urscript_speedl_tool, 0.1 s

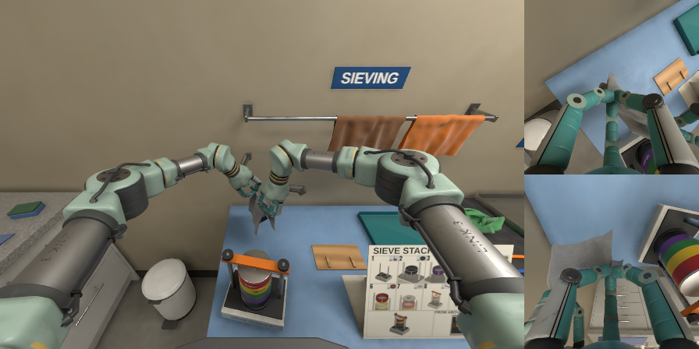R 26 512 473, -16 99 2, -51 -6 -86, 1, tips 0 -10 145, 5 3 143, -8 3 144. L -35 510 588, 45 85 29, 89 -44 -10, 1, tips 0 10 144, 6 1 142, -9 -4 144. Base. Head 0 36. Camera 1556, 0 59 81, 100 0 0

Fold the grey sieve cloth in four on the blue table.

speedl(in_tool([-0.002, 0.019, 0.005, 0.03, 0.04, 0.48]), a=5) # right
rq_move(255) # right
set_thumb([0.000, 0.000, 0.000]) # right
set_index([0.000, 0.000, 0.000]) # right
set_middle([0.000, 0.000, 0.000]) # right
speedl(in_tool([0.008, 0.033, 0.029, -0.14, 0.13, 0.47]), a=5) # left
rq_move(255) # left
set_thumb([0.000, 0.000, 0.000]) # left
set_index([0.000, 0.000, 0.000]) # left
set_middle([0.000, 0.000, 0.000]) # left
set_base([0.000, 0.000, 0.00])
set_head([0.00, 0.00])
